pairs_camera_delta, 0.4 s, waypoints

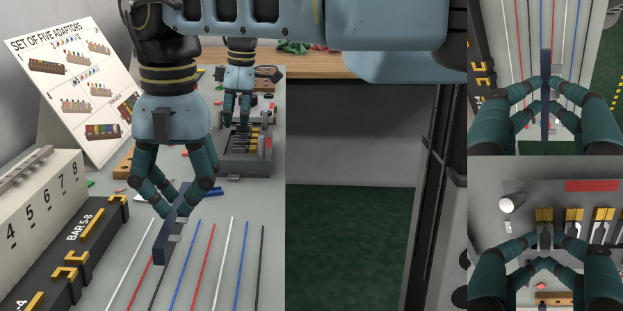R 6 -73 1029, -7 92 39, -11 39 -92, 14, tips 19 -15 130, 19 15 130, -19 4 127, -19 -7 127. L -66 52 542, 2 92 39, 99 2 -10, 5, tips 19 11 130, 19 -10 130, -19 -10 130, -19 11 130. Base. Camera 392, -2 -92 -39

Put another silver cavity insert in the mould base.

R: position x=+3 y=+3 z=+2 grip=-14 thumb thumb_x=+0 thumb_y=+12 thumb_z=-5 index index_x=+0 index_y=-21 index_z=-10 middle middle_x=+0 middle_y=-11 middle_z=-6 ring ring_x=+0 ring_y=+11 ring_z=-6 | L: position x=+0 y=-1 z=+0 rotation rx=-0.1 ry=+0.0 rz=+0.0 grip=-5 thumb thumb_x=+0 thumb_y=-23 thumb_z=-12 index index_x=+1 index_y=+37 index_z=-27 middle middle_x=+1 middle_y=+38 middle_z=-30 ring ring_x=+1 ring_y=-39 ring_z=-31 | base forward=+0 left=+0 turn_left=+0.0
